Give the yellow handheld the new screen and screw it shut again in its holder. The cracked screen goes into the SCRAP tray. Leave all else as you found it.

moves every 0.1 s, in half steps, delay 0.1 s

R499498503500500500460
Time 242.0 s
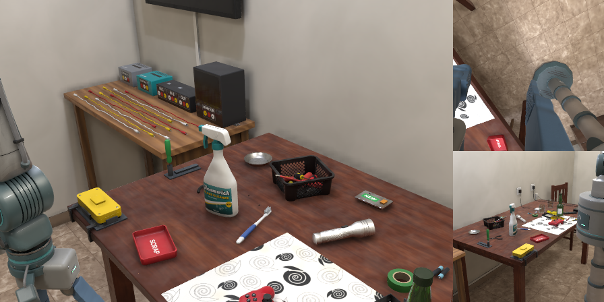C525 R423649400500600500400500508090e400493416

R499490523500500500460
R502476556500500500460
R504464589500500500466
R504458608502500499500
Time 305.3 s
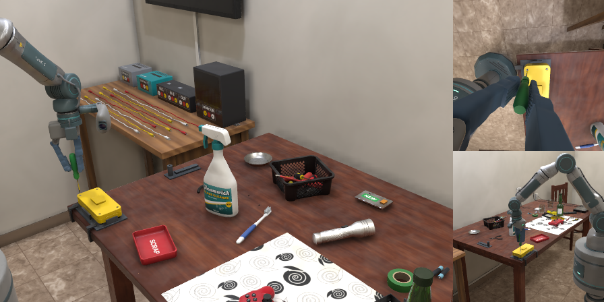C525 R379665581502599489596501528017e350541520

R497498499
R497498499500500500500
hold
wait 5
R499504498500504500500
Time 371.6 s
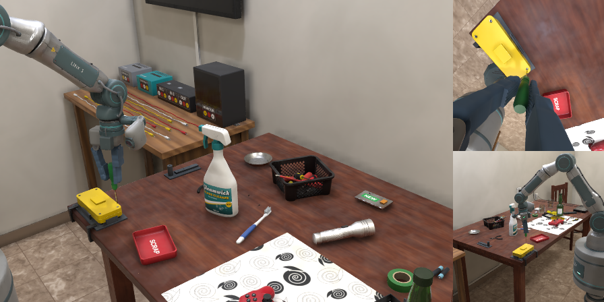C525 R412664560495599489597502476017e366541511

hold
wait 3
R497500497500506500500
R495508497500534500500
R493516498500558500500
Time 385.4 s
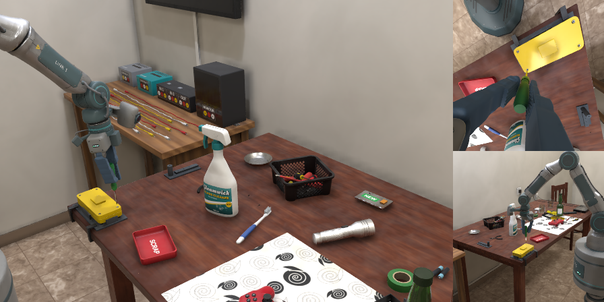C525 R411665563511599497520501598017e360538508

R503496491499626498500
R503496489499624498500
R501496489497624499500
R498498488498622501500
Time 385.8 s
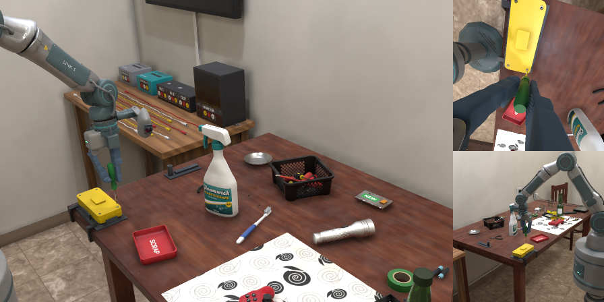C525 R413664562505599490588501547017e363540511

R496498493500590500500
R496498495500542500500
R497496499500510500500
hold
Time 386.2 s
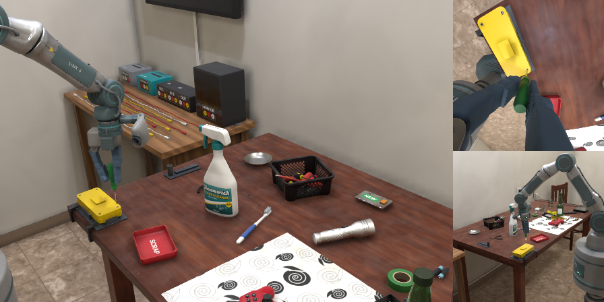C525 R412665561498599488600501497017e365541511

R499498498500500500500
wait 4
R499498498
hold
hold
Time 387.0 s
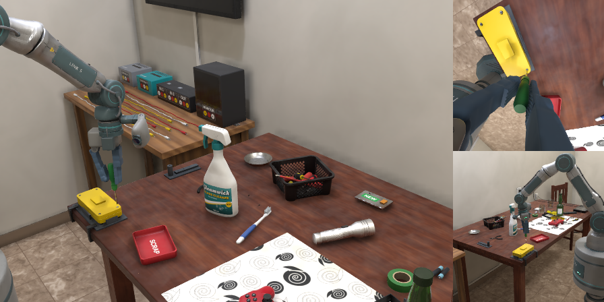C525 R413665561498599488600501497017e366541511

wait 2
R497504499502504499500
R497510497
R497512497502504499500
R497508499500502500500
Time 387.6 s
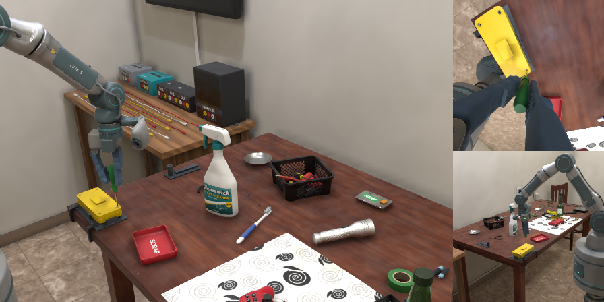C525 R413667560498599489600501495017e366542512

R497504499
R499504498
hold
hold
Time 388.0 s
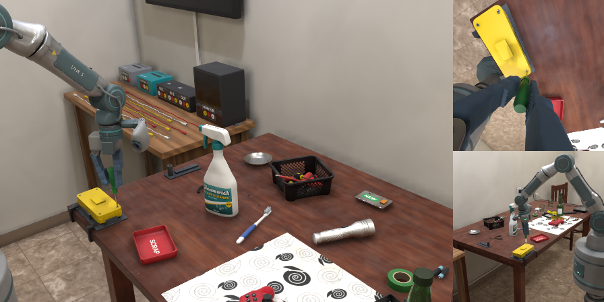C525 R412668560498599489600502495017e367542512

R499500503499450498500
R500500506501400497500
R499500509501374497500
R498500507502372499500
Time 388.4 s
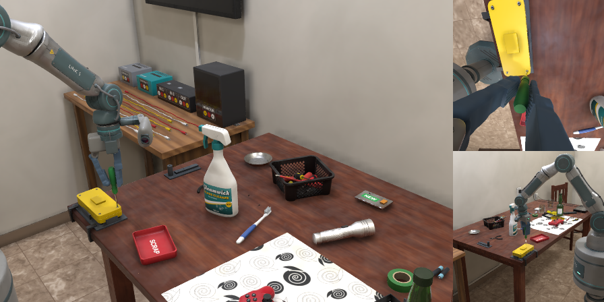C525 R413668562503599489593501537017e366542513

R496500506500372500500
R494500506500372500500
R491500505500372500500
R490500501500370500500
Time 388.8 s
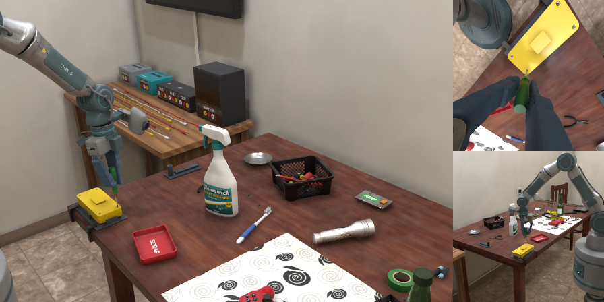C525 R412668563510599494540501591017e363540511

R489500499502372499500
R489500497500376500500
R490502495500380500500
R490502495498382501500
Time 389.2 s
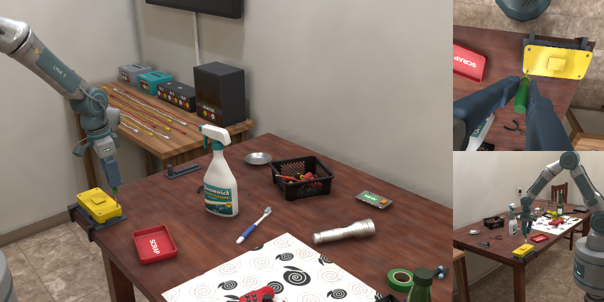C525 R410668564510599506446501584017e361537508

R491502492499382498500
R492502490499384498500
R494502489499382498500
R496502489497380499500
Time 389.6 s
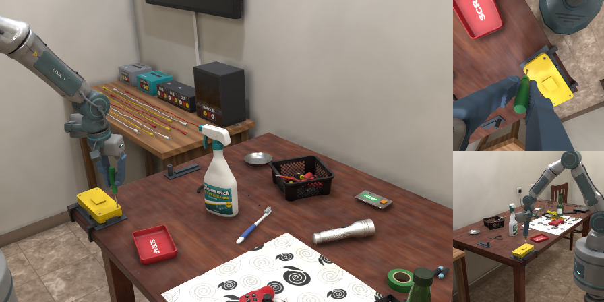C525 R408668563503599512402501518017e362536505

R498502488497378499500
R500502487499374498500
R502502487499372498500
R503502489499372498500
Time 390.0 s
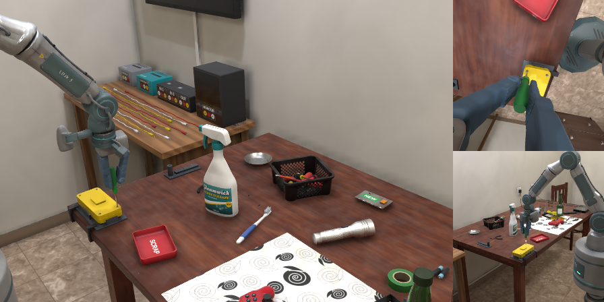C525 R408668561493599510422501437017e365538505

R505502490499372498500
R506502492501372497500
R506502494501370497500
R508500498499370498500
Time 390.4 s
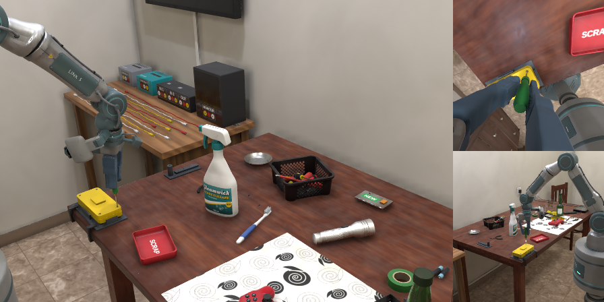C525 R410668559488599502500502400017e368540507

R506498498499398498500
R501490497499456498500
R497486497501522497500
R492486496501578497500
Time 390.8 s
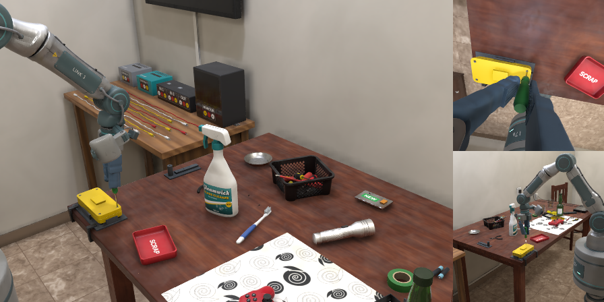C525 R411667559490599496550501414017e368541509

R489490499500610500500
R488492502501622502500
R491494505501624502500
R491494505501624502500
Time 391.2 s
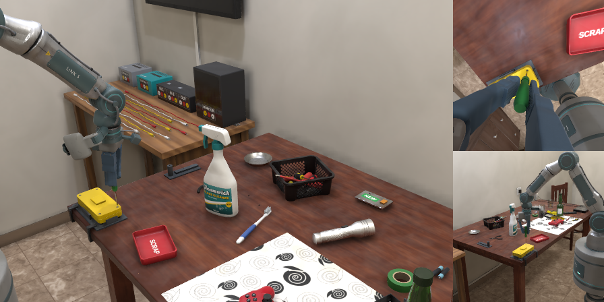C525 R409665560490599504477502403017e366539506

R494492506501624502500
R494494506500622500500
R496494508500622500500
R498496507500624500500
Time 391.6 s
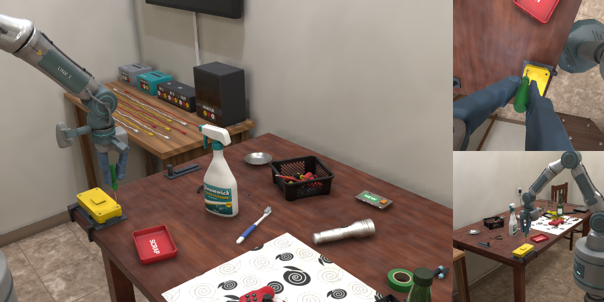C525 R408665561496599510411501454017e363537504

R501496508502624499500
R502496508502622499500
R504496505500620500500
R506496504500618500500
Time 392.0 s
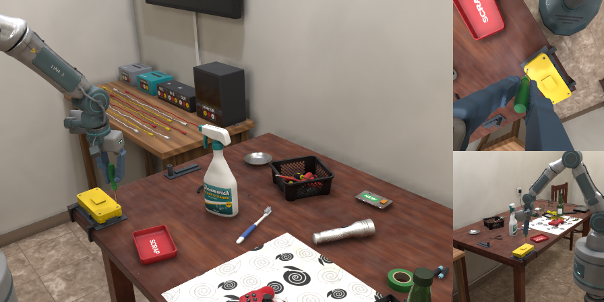C525 R409665563504599511404501528017e360535504

R507498502500618500500
R506498500499622498500
R508498498499624498500
R508498498499624498500
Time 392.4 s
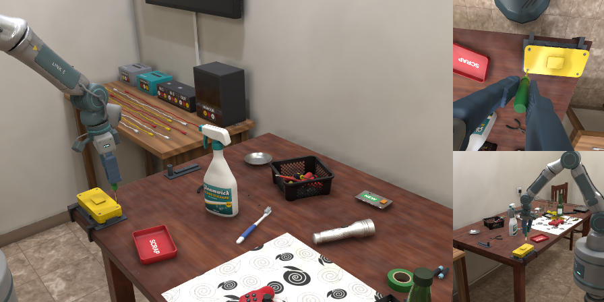C525 R411665564511599503467501594017e360536506

R506498494500624500500
R506496492499624498500
R505496490499626498500
R503496491499626498500
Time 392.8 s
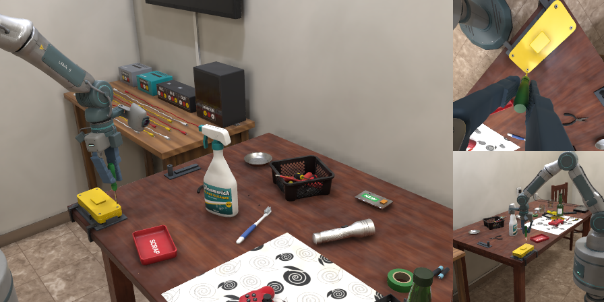C525 R412665563509599493551501586017e361539509

R501498491500624500500
R498498488500624500500
R497498490500610500500
R496496493498566501500
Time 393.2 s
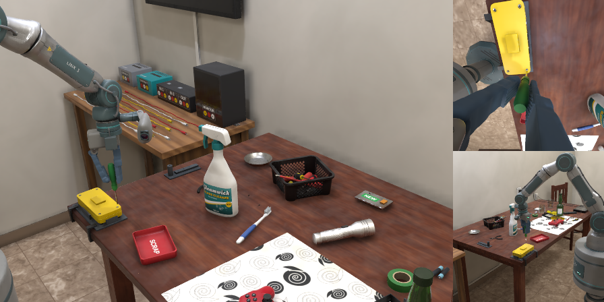C525 R413665561501599489599501516017e365541511

R497496497498524501500
hold
hold
hold
R499498498502500499500
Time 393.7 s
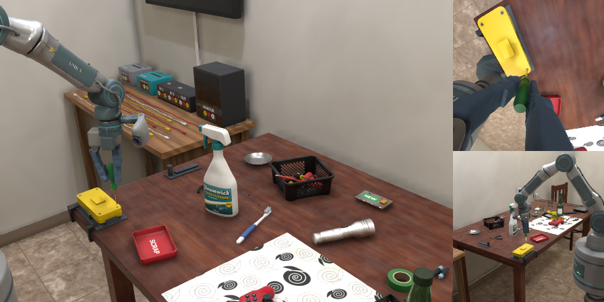C525 R412665560498599488600501497017e366541511

hold
hold
hold
R497504499500502500500
R497510499503502501500
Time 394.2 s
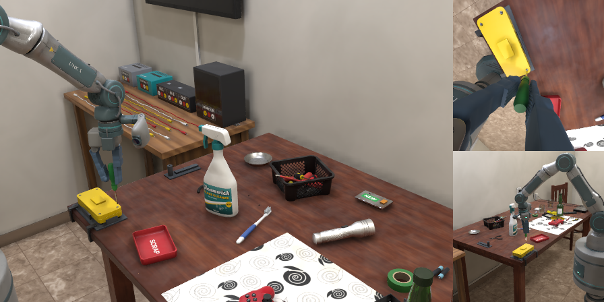C525 R413665560498599489600501497017e366541511

R497512499503502501500
R497508499
R497506499
R497504499
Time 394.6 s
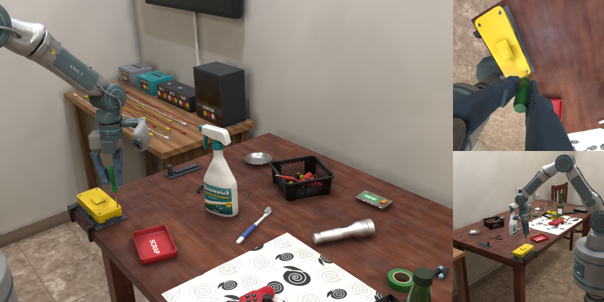C525 R413667560498599490600502496017e367542511

hold
hold
R499500503501450497500
R500500506501400497500
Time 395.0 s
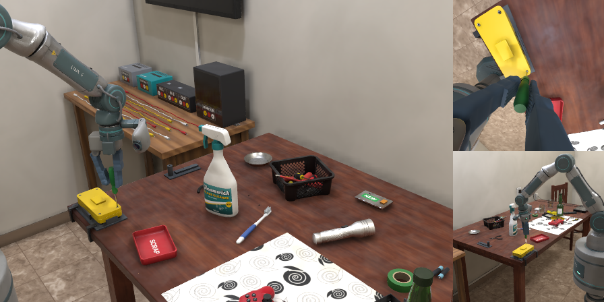C525 R413668561498599490600502497017e367542512

R499500509501374497500
R498500507500374500500
R496500508500372500500
R494500506502372499500
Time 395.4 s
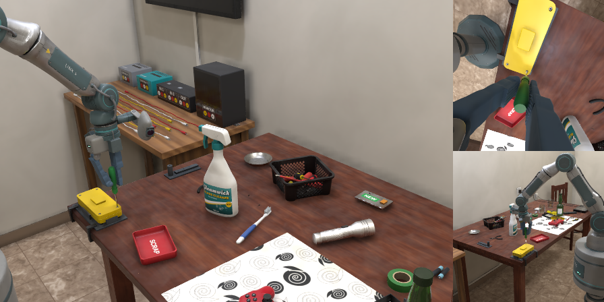C525 R412668563506599492568502574017e364541512

R490500503502372499500
R490500501502372499500
R489500499500372500500
R491500497500372500500
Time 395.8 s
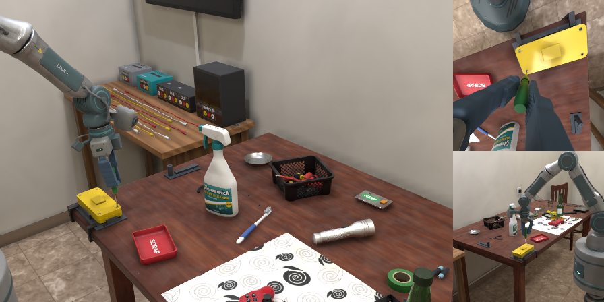C525 R411668564510599499496501600017e361539509

R491500497500374500500
R490500495500376500500
R491500492497378499500
R492500490499378498500
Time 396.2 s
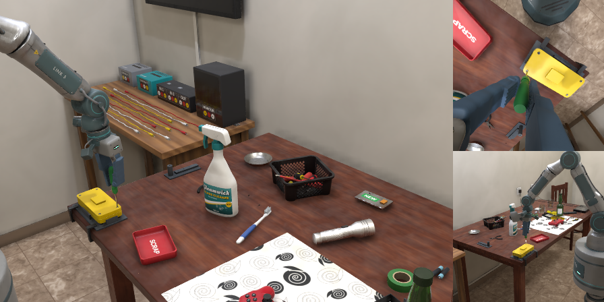C525 R409667563506599509414501551017e361537506

R496500489499378498500
R498500488499378498500
R500500487497376499500
R500500487499374498500
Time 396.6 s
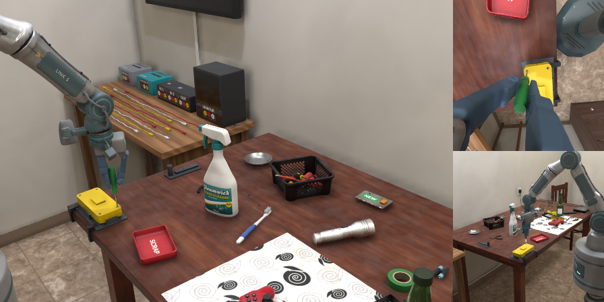C525 R408667562498599511405501469017e363537505

R503500489499372498500
R505500490499372498500
R506500492499372498500
R506500494499372498500
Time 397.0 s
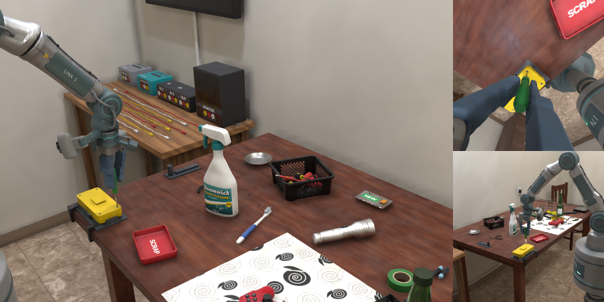C525 R409667560491599505464502407017e366539506

R507500496499372498500
R509500495500374500500
R505496496502416499500
R501488496501476497500
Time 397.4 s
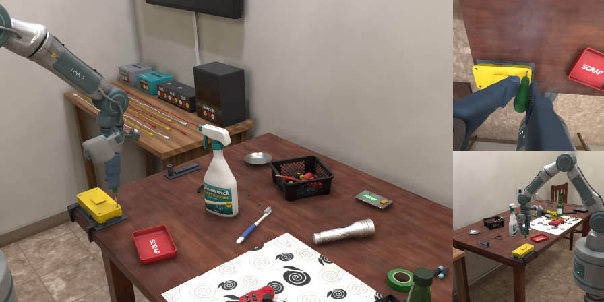C525 R411667559489599497548502412017e368541509

R495484497499542498500
R491486499499590498500
R489492499500616500500
R490494501501622502500
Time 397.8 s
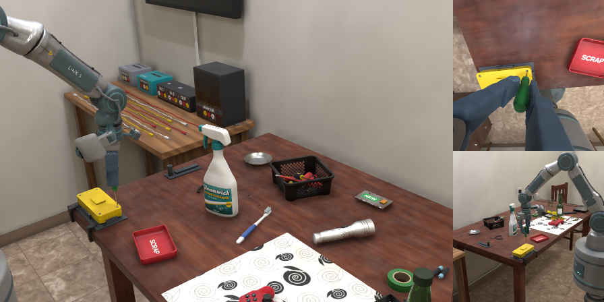C525 R410666559491600500514502401017e367540507

R491492505501624502500
R492494507501624502500
R494494506500624500500
R496494506500624500500
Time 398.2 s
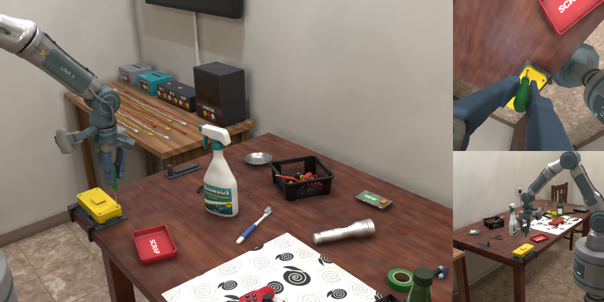C525 R409665560493599507442502419017e364537505

R498492507500624500500
R498496507500622500500
R501496508502622499500
R502498508502620499500
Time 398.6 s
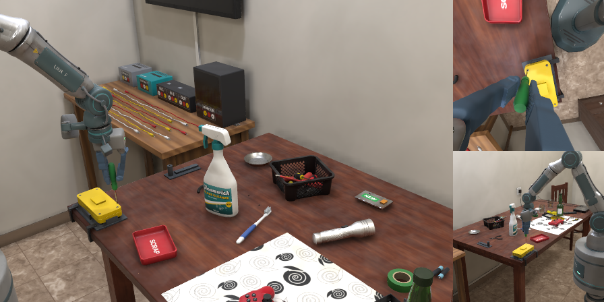C525 R409665562501600510400501503017e361536504

R504496505502620499500
R505498503500622500500
R507496502499624498500
R508498499499626498500
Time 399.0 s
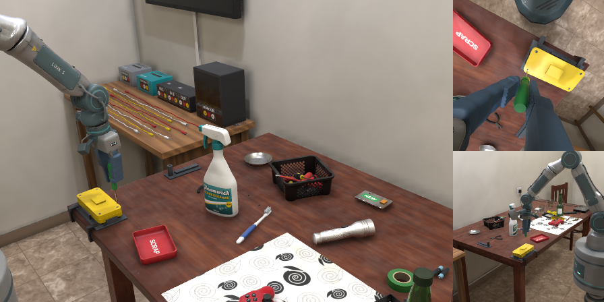C525 R410665563508600506436501577017e360536505

R508498498500624500500
R507498496500624500500
R507496496499624498500
R506496492499626498500
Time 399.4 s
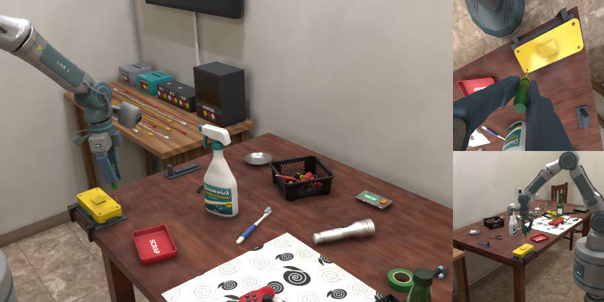C525 R412665563509600497518501598017e361538508

R503496491499626498500
R503496489500624500500
R499498490500624500500
R498498488500624500500
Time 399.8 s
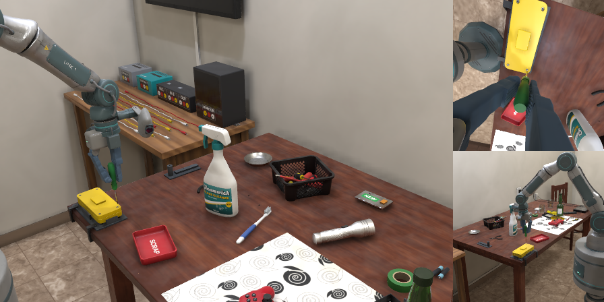C525 R413664562504600491587501549017e363540510

R497498490498594501500
R498496494498546501500
hold
R497496499500502500500
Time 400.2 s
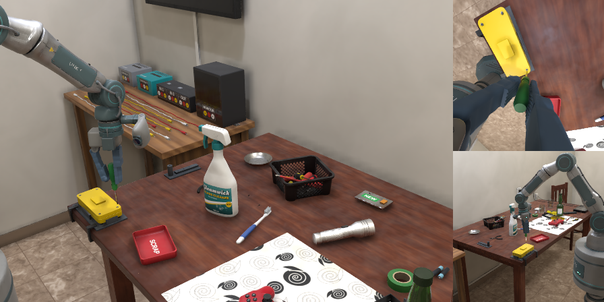C525 R413664561498599490600502497017e366541511

R497498499
hold
hold
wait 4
R497504497502504499500
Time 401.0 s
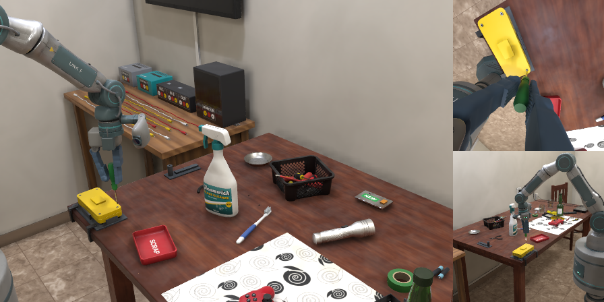C525 R413664561498599490600502497017e366541511

R495510497504506501500
R495512497
R497508499
R497506499
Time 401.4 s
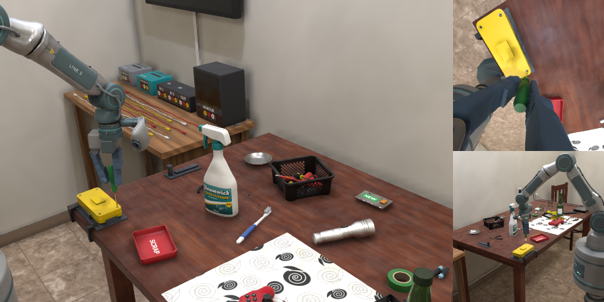C525 R412666561497600492600502494017e366541511

R499504498
hold
hold
R498500501499454498500
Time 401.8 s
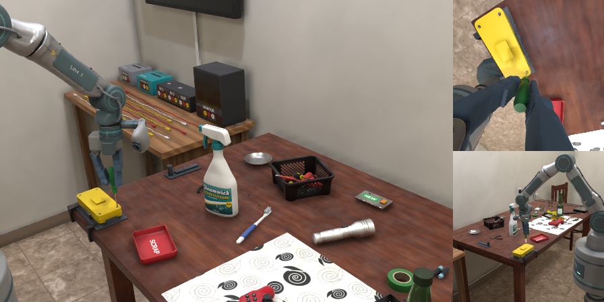C525 R412667561497600492600503494017e367542511

R499500504499408498500
R498500507499384498500
R496500506502382499500
R496500506503380501500
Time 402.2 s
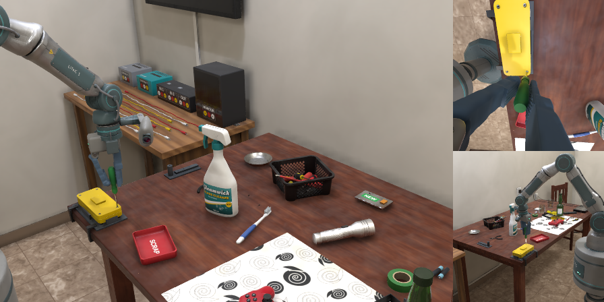C525 R412667562502600491590502543017e365541512

R493500504501380502500
R491500505500380500500
R490500503500380500500
R489500499500380500500
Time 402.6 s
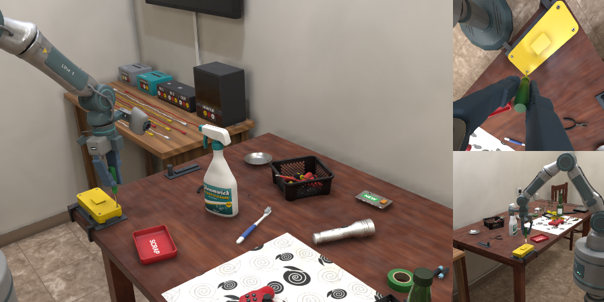C525 R412667563508600496529502596017e363540511

R489500497501380502500
R490500495500380500500
R490500495500382500500
R491500492500382500500
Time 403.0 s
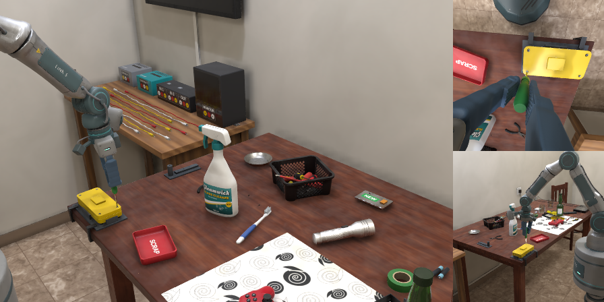C525 R410667564509600504448501586017e361538508

R491500492498380501500
R493500492497380499500
R494500489499380498500
R496500489500380500500
